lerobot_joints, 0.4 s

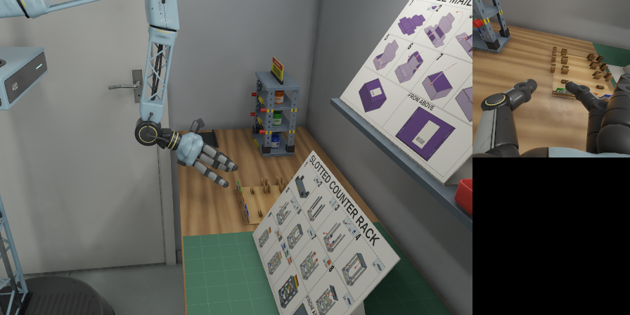R joints -14 71 -2 122 12 -74 88, 726 84 895, 89 -1 -45, 5 -99 12, 55, tips 0 -40 176, 30 123 158, 0 38 178, -30 124 157. Torso joints 714. Base. Camera 568 -1069 1509, 15 88 -45, 99 -15 3
{"j1.pos": -14.2, "j2.pos": 70.5, "j3.pos": -2.3, "j4.pos": 121.9, "j5.pos": 12.1, "j6.pos": -74.5, "j7.pos": 87.7, "grip.pos": 36, "thumb_x.pos": 0.0, "thumb_y.pos": -39.9, "thumb_z.pos": 176.2, "index_x.pos": 30.3, "index_y.pos": 123.3, "index_z.pos": 158.4, "middle_x.pos": 0.0, "middle_y.pos": 38.3, "middle_z.pos": 178.3, "ring_x.pos": -30.3, "ring_y.pos": 124.4, "ring_z.pos": 156.6, "t1.pos": 714.0, "forward.pos": 0.0, "left.pos": 0.0, "turn_left.pos": 0.0}

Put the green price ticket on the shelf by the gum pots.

{"j1.pos": -11.1, "j2.pos": 82.2, "j3.pos": -3.0, "j4.pos": 115.6, "j5.pos": 11.6, "j6.pos": -91.2, "j7.pos": 92.3, "grip.pos": 36, "thumb_x.pos": 0.0, "thumb_y.pos": -39.4, "thumb_z.pos": 176.1, "index_x.pos": 30.3, "index_y.pos": 125.4, "index_z.pos": 156.6, "middle_x.pos": 0.0, "middle_y.pos": 38.4, "middle_z.pos": 178.2, "ring_x.pos": -30.3, "ring_y.pos": 123.8, "ring_z.pos": 157.3, "t1.pos": 714.3, "forward.pos": -0.2, "left.pos": 0.0, "turn_left.pos": 0.0}
